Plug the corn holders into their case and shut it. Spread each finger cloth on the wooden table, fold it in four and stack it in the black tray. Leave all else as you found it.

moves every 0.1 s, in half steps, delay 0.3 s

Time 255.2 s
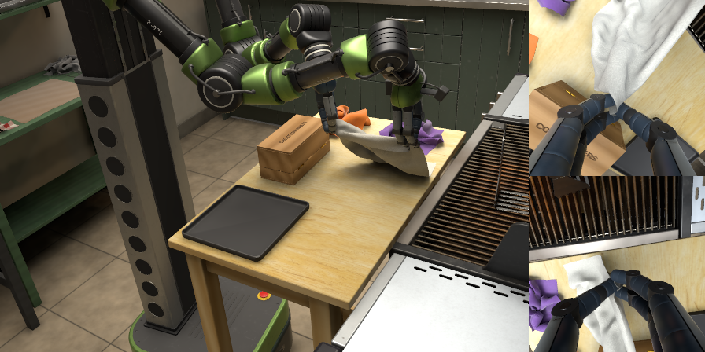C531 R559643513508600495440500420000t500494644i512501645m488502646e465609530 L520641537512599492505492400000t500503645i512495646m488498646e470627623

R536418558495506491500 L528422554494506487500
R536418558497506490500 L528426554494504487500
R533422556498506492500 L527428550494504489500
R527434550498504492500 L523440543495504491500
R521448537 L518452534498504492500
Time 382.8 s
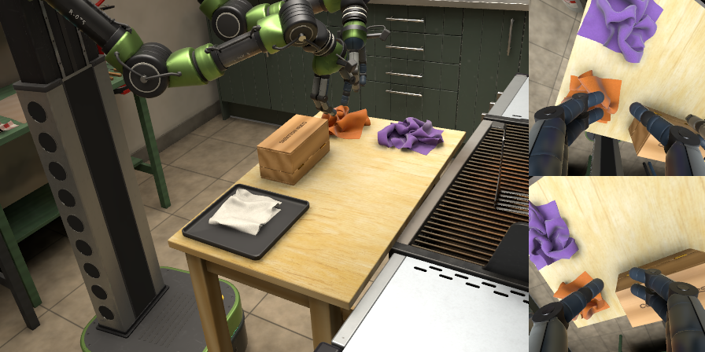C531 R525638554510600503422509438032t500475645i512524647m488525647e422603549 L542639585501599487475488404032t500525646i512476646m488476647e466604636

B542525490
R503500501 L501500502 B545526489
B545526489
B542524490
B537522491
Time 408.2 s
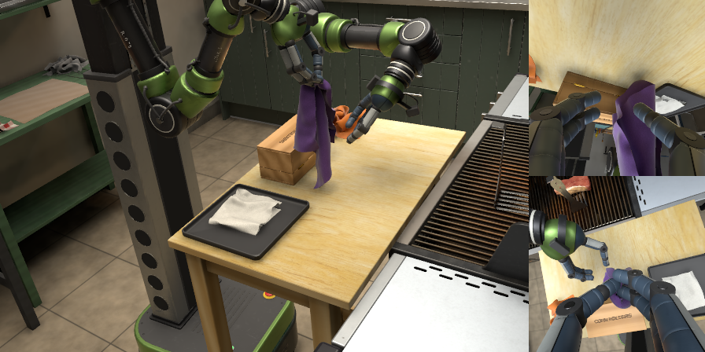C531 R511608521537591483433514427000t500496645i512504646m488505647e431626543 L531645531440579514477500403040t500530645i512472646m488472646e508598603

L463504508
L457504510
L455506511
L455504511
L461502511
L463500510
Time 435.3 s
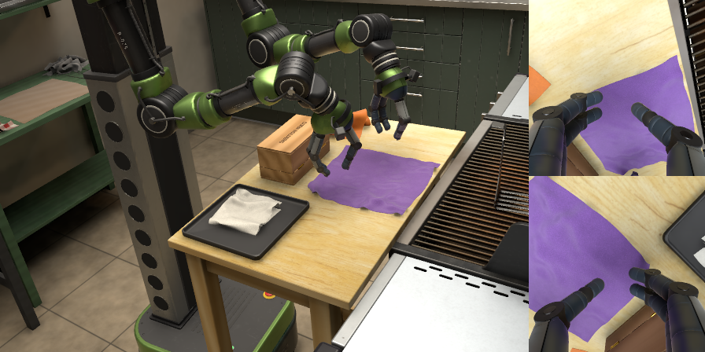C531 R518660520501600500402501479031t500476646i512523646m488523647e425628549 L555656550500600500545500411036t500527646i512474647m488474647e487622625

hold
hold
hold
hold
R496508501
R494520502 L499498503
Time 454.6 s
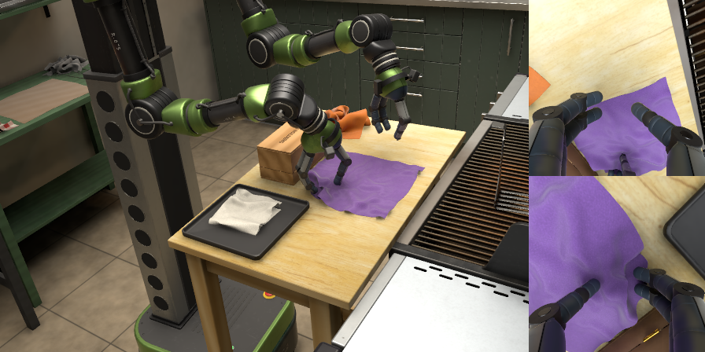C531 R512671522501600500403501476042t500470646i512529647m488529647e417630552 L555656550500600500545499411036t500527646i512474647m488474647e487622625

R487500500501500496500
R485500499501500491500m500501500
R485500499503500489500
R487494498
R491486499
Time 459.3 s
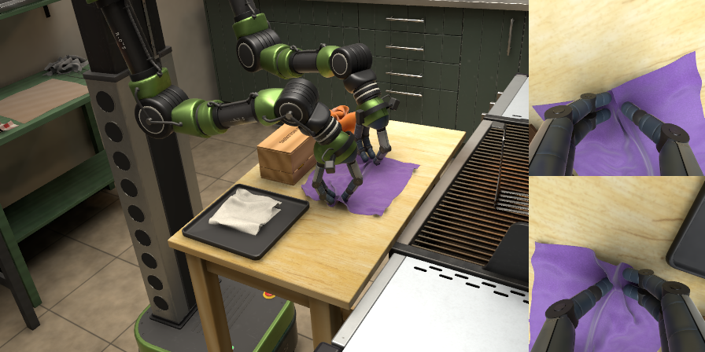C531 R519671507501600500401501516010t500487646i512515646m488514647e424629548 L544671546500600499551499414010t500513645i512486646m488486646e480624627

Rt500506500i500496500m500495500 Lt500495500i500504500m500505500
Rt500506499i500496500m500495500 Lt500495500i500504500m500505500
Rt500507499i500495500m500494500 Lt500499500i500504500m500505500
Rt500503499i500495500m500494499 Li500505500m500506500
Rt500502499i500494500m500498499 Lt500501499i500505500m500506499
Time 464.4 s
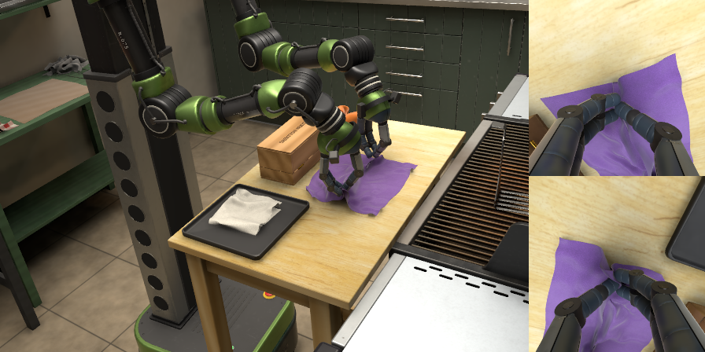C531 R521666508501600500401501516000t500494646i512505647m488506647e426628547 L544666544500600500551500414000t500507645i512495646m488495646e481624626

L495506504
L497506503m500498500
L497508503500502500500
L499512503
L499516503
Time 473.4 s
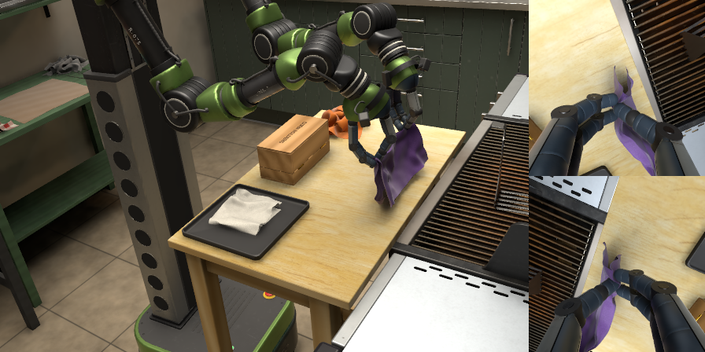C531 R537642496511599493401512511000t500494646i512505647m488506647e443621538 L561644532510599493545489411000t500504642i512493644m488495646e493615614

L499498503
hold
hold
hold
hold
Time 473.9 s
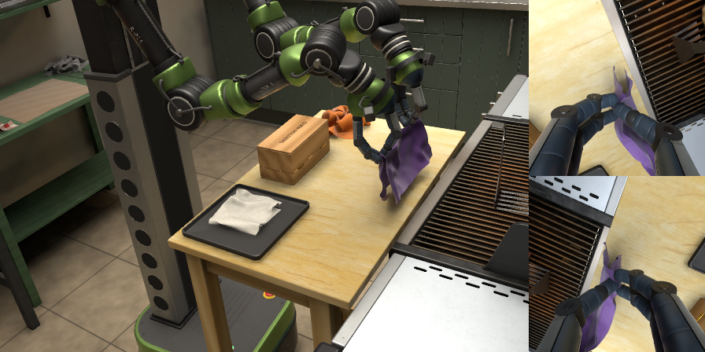C531 R539641495511599492401512510000t500494646i512505647m488506647e444621537 L562642531512599492544488411000t500504642i512493644m488495646e493614614

hold
hold
hold
hold
hold
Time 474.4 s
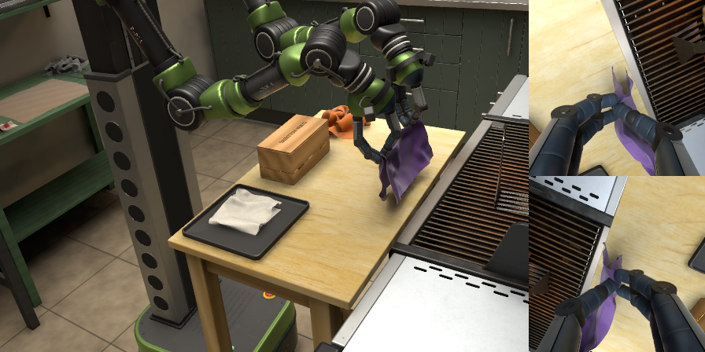C531 R539641495512599492401512510000t500494646i512505647m488506647e444621537 L562642531512599492544488411000t500504642i512493644m488495646e493614614

hold
hold
hold
hold
hold
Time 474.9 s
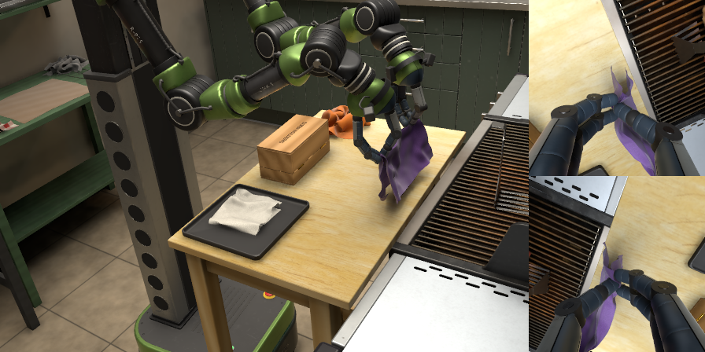C531 R539641495512599492401512510000t500494646i512505647m488506647e444621537 L562642531512599492544488411000t500504642i512493644m488495646e493614614

R495510504499500496500 L497508503499500498500
R493524504496500493500 L494520506496500495500
R488538508495500491500 L490532508495500491500
R486542509492500490500 L486538509492500490500
R479542513492500490500 L479540513492500490500
R472540518492500490500 L473540519492500490500
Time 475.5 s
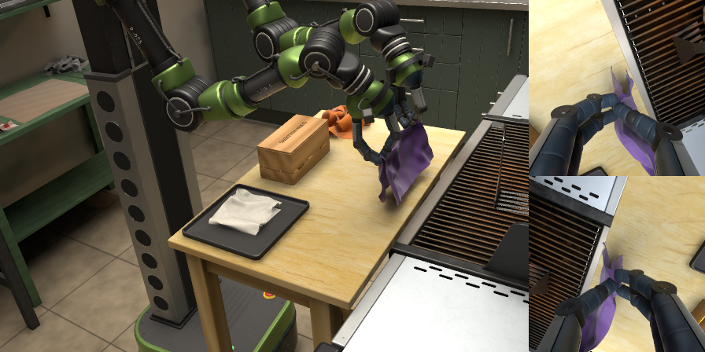C531 R538642495513599492402514510000t500494646i512505647m488506647e442621538 L562643531513599492544487411000t500504642i512493644m488495646e493615614

R467538521495500491500 L468538523493500492500
R464536525495500491500 L464538525495500491500
R462536525495500491500 L462536525495500491500
R462536525493500492500 L461536528495500491500
R460536526493500492500 L461536528493500492500
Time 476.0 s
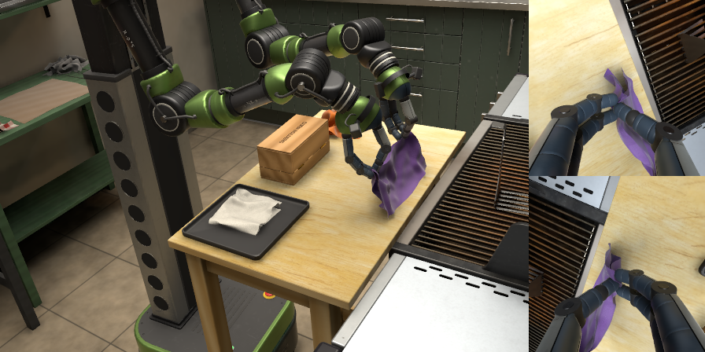C531 R534652498520597487403522510000t500494646i512505647m488506647e430627545 L558652534520597487543479412000t500504642i512493644m488495646e484622623

R460536526493500492500 L461536528493500492500
R460534526495500491500 L461536528495500491500
R462534525495500491500 L463534527495500491500
R462536525495500491500 L462536525495500491500
R462536525495500491500 L462534525496500493500
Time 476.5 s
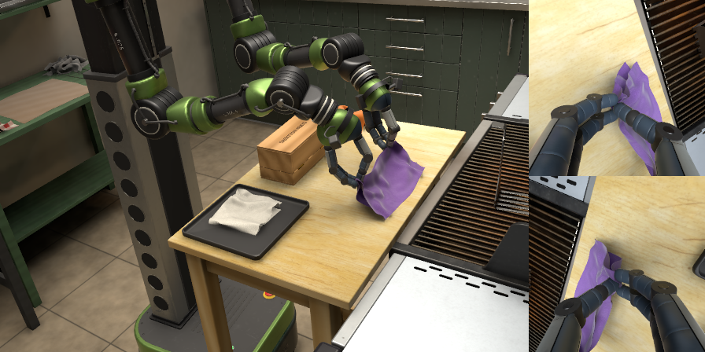C531 R527659502525595483404527509000t500494646i512505647m488506647e420630550 L551659539525595483542473413000t500504642i512493644m488495646e476626631

R466532524 L466530524496500495500
R471524520 L471524520
R476520516 L478520516
R481516513 L481516513
R488510508 L488510508
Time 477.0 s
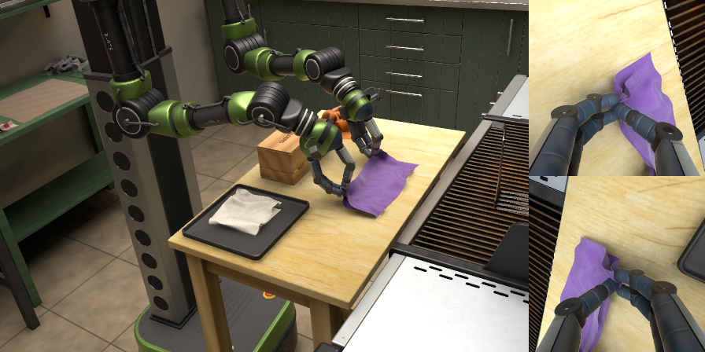C531 R519666507531593480406533508000t500494646i512505647m488506647e407631556 L543666544531593480540468414000t500504642i512493644m488495646e468629640

R493504504
hold
L497500503
hold
hold
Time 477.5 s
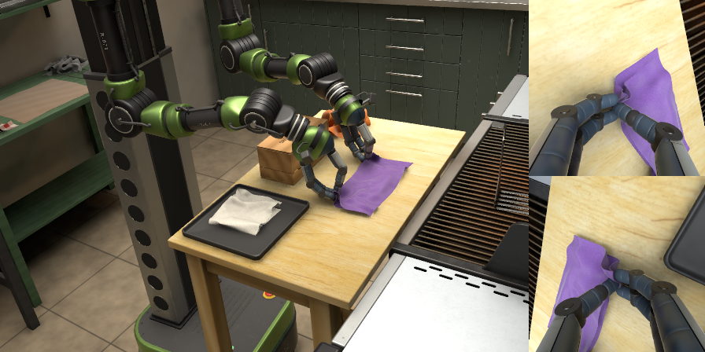C531 R516669509531593480406533507000t500494646i512505647m488506647e403631558 L540670546531593480540468414000t500504642i512493644m488495646e466630643

hold
R497498503 L497498503
R493496504t500509494i500494496m500493496 L493496504t500498498i500502499m500503497
R492496507t500494498i500508499m500507499 L491496505t500510502i500492501m500491500
R492496507t500483500i500516500m500516500 L491496505t500519503i500485502m500483501
R492496507t500481501i500518501m500518500 L491496505t500518503i500485502m500482502
R492496507t500487501i500512501m500512500 L492494507m500489501
R491496505m500505500 L492494507
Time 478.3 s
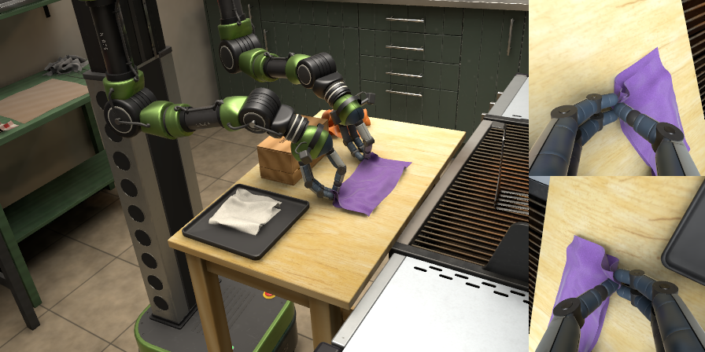C531 R515669510531593480406533507000t500492644i512508645m488508646e402631558 L539669547531593480540468414001t500509643i512489645m488492645e465630644

R491492505 L492494507
R489482506 L489484506m500499500
R490470508 L490470508
R496458508499496503500 L492456509500504500500
R504450507499490504500 L496450512503510503500
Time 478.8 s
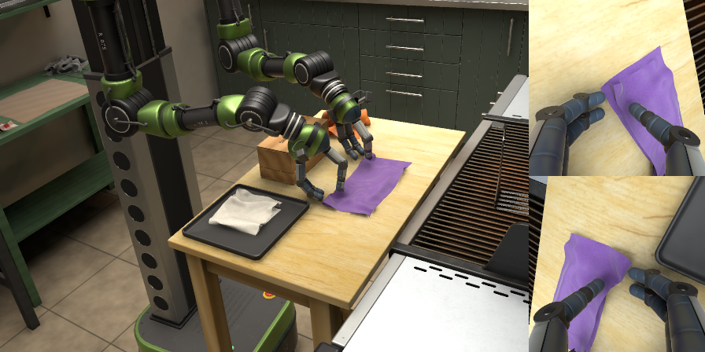C531 R514669511531593480406533507030t500476645i512523647m488523646e401631559 L538669548531593480540468414029t500524645i512477646m488478646e464630645

R521456506501482508500 L504456513506518506500
R537464503502474512500 L514464512507524508500
R553472501505466515500 L523470511509530510500
R563472500504462518500 L527470510510536511500
R567470499504458520500 L527472512511538513500
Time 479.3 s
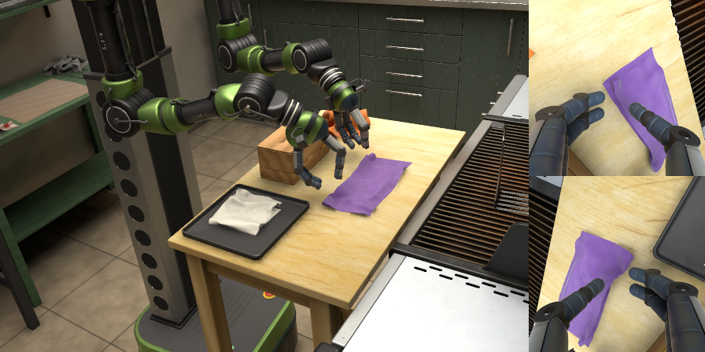C531 R514661512530593481405531503030t500476645i512523647m488523647e403631558 L537661550529593479536469412030t500524645i512477646m488477646e464630645

R568468501504458520500 L528470514511540513500
R568468501504458520500 L528470514511540513500
R566468502504458520500 L526470515511540513500
R564470502504460518500 L525470513511538513500
R559472502506462517500 L525472513511534513500
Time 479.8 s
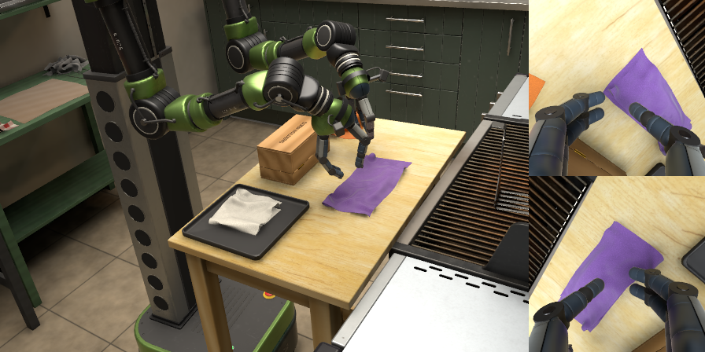C531 R526656512522597490404519478030t500476645i512523647m488523647e422629549 L542655552516597481516478404030t500524645i512477646m488477646e472629639

R549478501504470513500 L520476510509528510500
R536482501503476510500 L513482508507522508500
R520488502502486506500 L506488506504514505500
hold
hold
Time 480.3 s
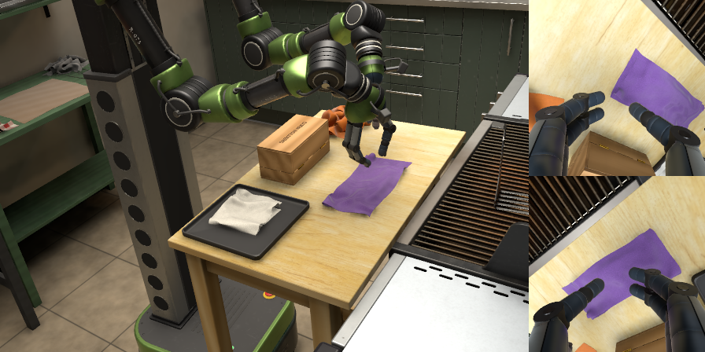C531 R539650512510599498412508453030t500476645i512523647m488523647e443621540 L547650554503599486492486401030t500524645i512477646m488477646e484625632

hold
hold
hold
hold
hold
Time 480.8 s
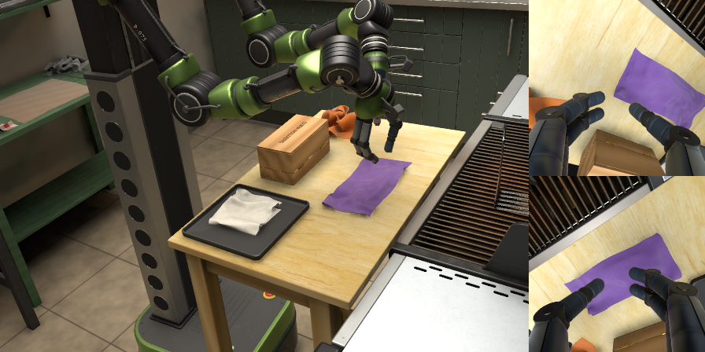C531 R542649512508600499415506447030t500476645i512523647m488523647e447619538 L548649555500599487486487402030t500524645i512477646m488477646e487624631

L498500501
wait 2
R497504505501494502500t500492500i500508500m500508500
R495512510499488503500
R493524517499478504500t500494500i500506500
R489532523499472504500 L498498501
R487538525500468506500
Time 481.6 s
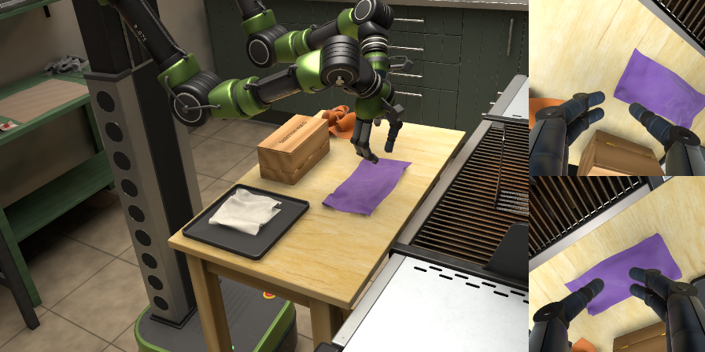C531 R542649512508600500415506447033t500474646i512525647m488524647e447619538 L548649555500599487486487402030t500524645i512477646m488477646e487624631

R486540528500466506500
R486542528500464506500
R488542527500464506500
R489548525499470504500
R490554520499478504500
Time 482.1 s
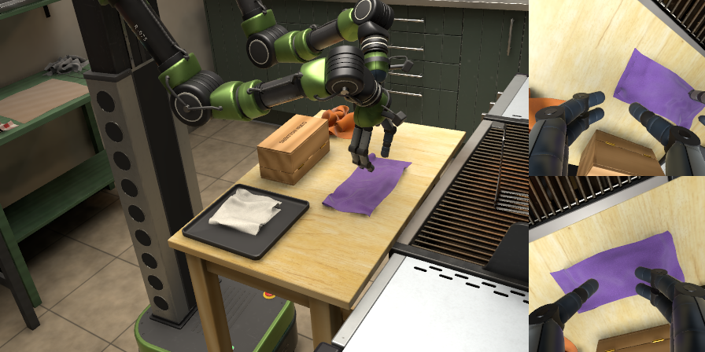C531 R540656516504600500427503432045t500468646i512531647m488531647e447619538 L548649555500599487486487402030t500524645i512477646m488477646e487623631

R490554516
R493548511501494502500
R496536506
R497524503
R498512501
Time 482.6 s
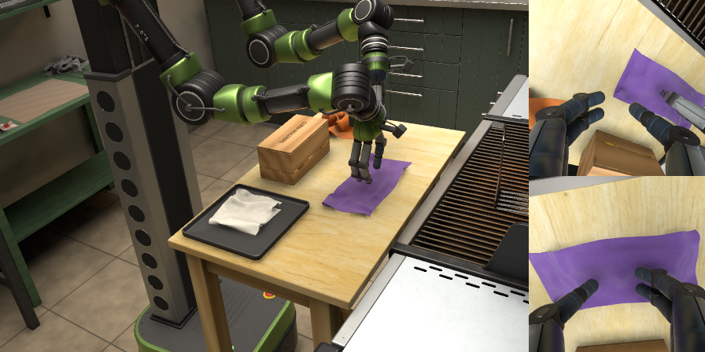C531 R538666521500600500442500419045t500468646i512531647m488531647e448619539 L548649555500599487486487402030t500524645i512477646m488477646e487623631

hold
hold
hold
Rt500504500i500496500m500496500
Rt500505500i500495500m500495500
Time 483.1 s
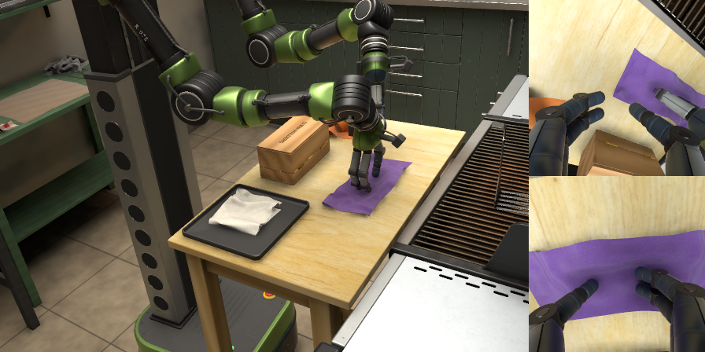C531 R538671522500600500443500418045t500468646i512531646m488531646e448619540 L548649555500599487486487402030t500524645i512477646m488477646e487623631

Rt500505500
Rt500505500i500495500m500495500
Rt500505500i500496500m500495500
Rt500505500i500496500
Rt500505500i500496500m500495500
Rt500505500i500496500m500496500
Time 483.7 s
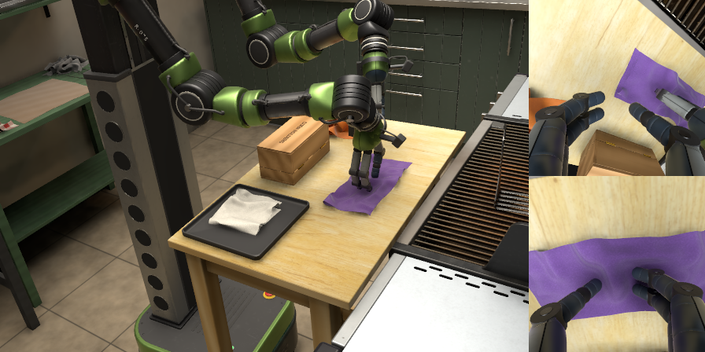C531 R538671522500600500443500418034t500474646i512526646m488525646e448619540 L548649555500599487486487402030t500524645i512477646m488477646e487623631

Rt500505500i500496500m500496500
Rt500505500i500496500m500496500
Rt500505500i500496500m500496500
Rt500505500i500496500m500496500
Rt500505500i500496500m500496500
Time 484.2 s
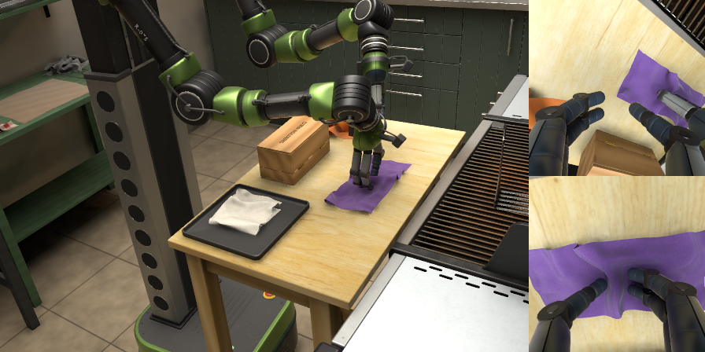C531 R538671522500600501443501418023t500480645i512521646m488520646e448619540 L548649555500599487486487402030t500524645i512477646m488477646e487623631

Rt500505500i500496500m500496500
Rt500505500i500496500m500496500
Rt500505500i500496500m500496500
Rt500505500i500496500m500496500
Rt500505500i500496500m500495500
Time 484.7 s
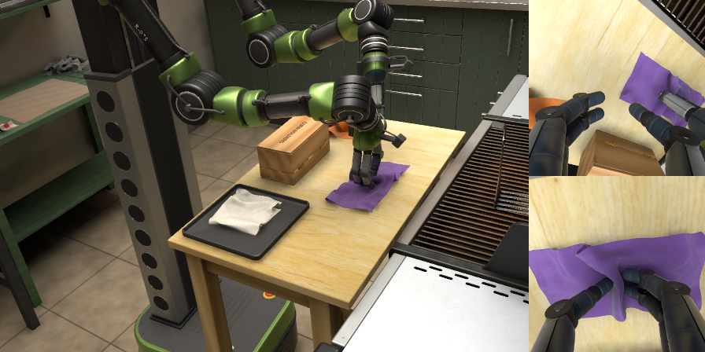C531 R538671522500600501443501418010t500487645i512516646m488514646e448619540 L548649555500599487486487402030t500524645i512477646m488477646e487623631

Rt500505500i500496500m500495500
Rt500505500i500496500m500495500
Rt500501500i500495500m500495500
Rt500500499i500494499m500494499
Ri500493499m500498499
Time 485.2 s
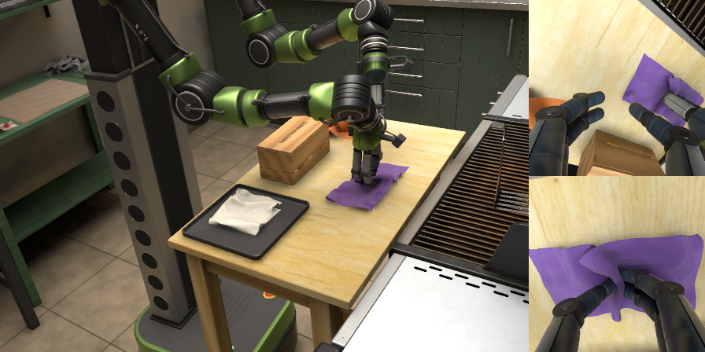C531 R538671522500600501443501418000t500493646i512511647m488510647e448619540 L548649555500599487486487402030t500524645i512477646m488477646e487623631

Ri500493499
Ri500498499m500498499
Rt500508496i500494497m500493497
Rt500514493i500490495m500489495
Rt500517491i500487494m500486494
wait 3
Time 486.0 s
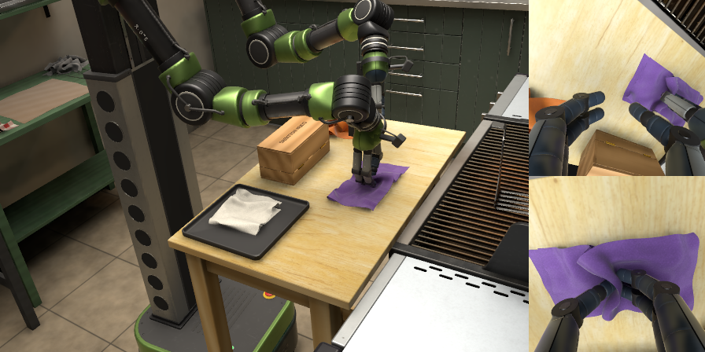C531 R538671522500600500443500418000t500492645i512508647m488507646e448619540 L548649555500599487486487402030t500524645i512477646m488477646e487623631

hold
R496494501
R496484501
R496476501
R498468501
R498464501
R498460501500502500500
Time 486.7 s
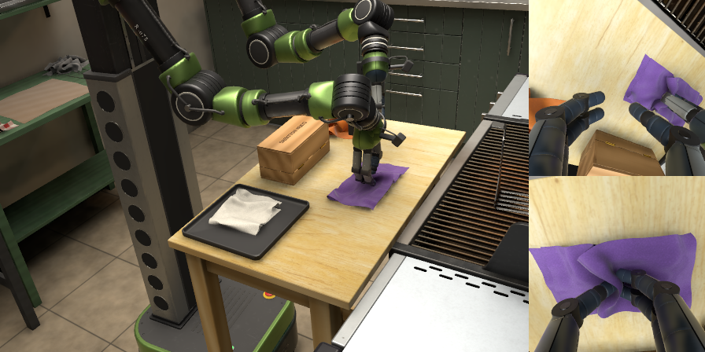C531 R538670522500600501443500418000t500493645i512508646m488506646e447619540 L548649555500599487486487402030t500524645i512477646m488477646e487623631

R496452501500504500500
R496444499500506500500
R496438499500506500500
R496434499500506500500
R496434499500506500500
